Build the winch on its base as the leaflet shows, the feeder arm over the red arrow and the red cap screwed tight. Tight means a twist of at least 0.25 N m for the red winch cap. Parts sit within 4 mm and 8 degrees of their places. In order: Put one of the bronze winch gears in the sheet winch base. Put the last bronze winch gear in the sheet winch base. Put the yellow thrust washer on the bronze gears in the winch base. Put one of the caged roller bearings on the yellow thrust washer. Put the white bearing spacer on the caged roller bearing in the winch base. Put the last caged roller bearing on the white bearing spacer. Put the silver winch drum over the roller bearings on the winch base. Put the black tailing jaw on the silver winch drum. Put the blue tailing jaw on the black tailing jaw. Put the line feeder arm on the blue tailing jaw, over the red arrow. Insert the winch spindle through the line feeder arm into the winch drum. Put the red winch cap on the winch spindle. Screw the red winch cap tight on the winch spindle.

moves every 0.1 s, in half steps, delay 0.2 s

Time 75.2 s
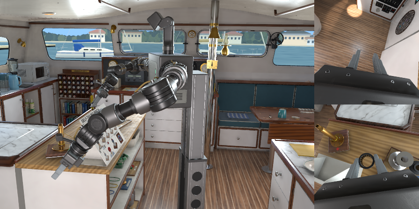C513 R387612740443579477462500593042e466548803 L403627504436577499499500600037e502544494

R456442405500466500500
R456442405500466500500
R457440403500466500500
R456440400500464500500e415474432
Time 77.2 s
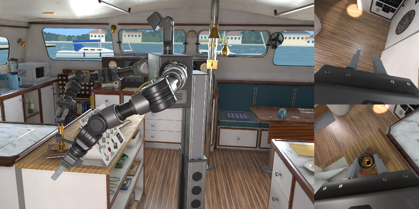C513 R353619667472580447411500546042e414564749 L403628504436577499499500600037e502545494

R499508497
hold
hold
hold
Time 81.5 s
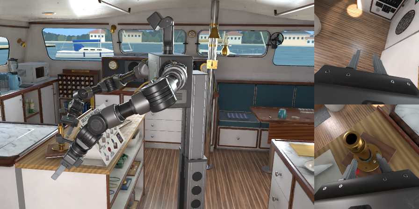C513 R355649675471581449414501550057e420578751 L403628504436577499499500600037e502545494

R505484614510536487500
R508484613512536488500
R511484615511538490500
R516484616510538492500
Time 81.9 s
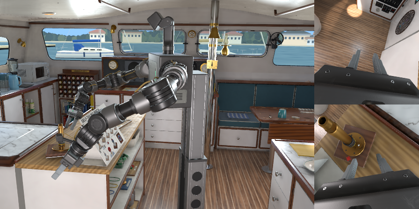C513 R357643698466586462428503570057e426573765 L403627504436577499499500600037e502545494

R522488617508538491500
R529490617508538493500
R537494614506540497500
R542496615505540499500
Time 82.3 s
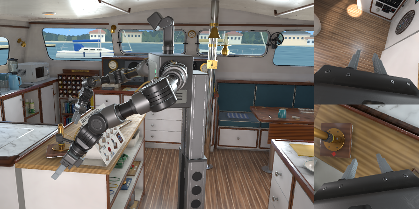C513 R360640722464590477450502587057e432567776 L403628504436577499499500600037e502544494

R549498610504538500500
R557500609503538502500
R561504605502538504500
R563506602501538505500
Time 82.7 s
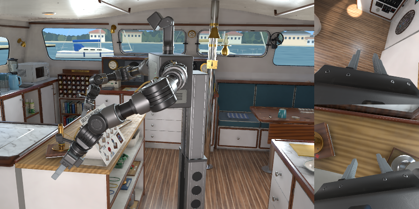C513 R369639745461591491476499597057e444563788 L403628504436577499499500600037e502545494

R566508601503536506500
R570508603503536506500
R571508601503536506500
R571508601500538507500
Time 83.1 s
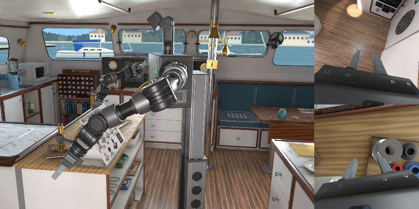C513 R382640767457590504503497600057e459557798 L403627504436577499499500600037e502545494

R571508601500538507500
R569508600502536508500
R571508601503536506500
R570508599503536506500
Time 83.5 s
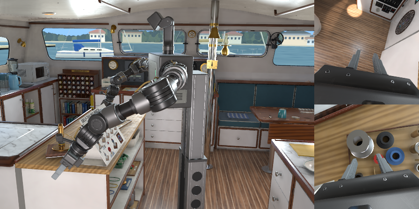C513 R396642788455588517529496596057e472547805 L403627504436577499499500600037e502545494

R571506601502538508500
R572508602502538508500
R573508601502536508500
R572512600501536505500
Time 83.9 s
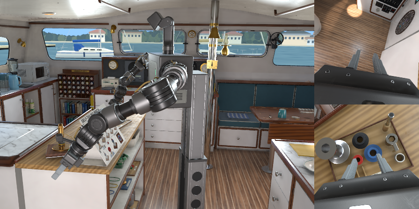C513 R410644808457585530554497584057e480538807 L403628504436577499499500600037e502545494

R564526588501530505500
R552542574502522504500
R536548549501514503500
R519540527
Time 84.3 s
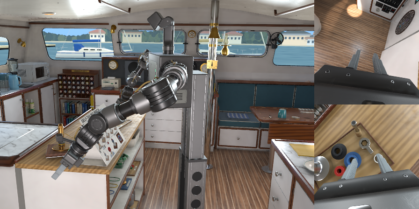C513 R425647828462583541573499569057e483533808 L403627504436577499499500600037e502544494

R508530510
R503522502
R501516498
R500512500
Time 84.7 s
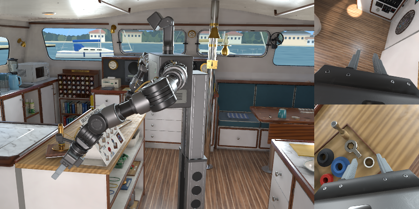C513 R430655836463582544577500564057e481539807 L403627504436577499499500600037e502544494

R500508500
hold
hold
hold
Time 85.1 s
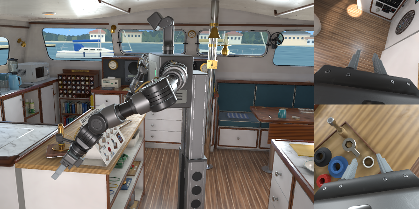C513 R430658836463582544577500564057e481541807 L403628504436577499499500600037e502544494

R501516498
R499534497
R499544497
R500540500
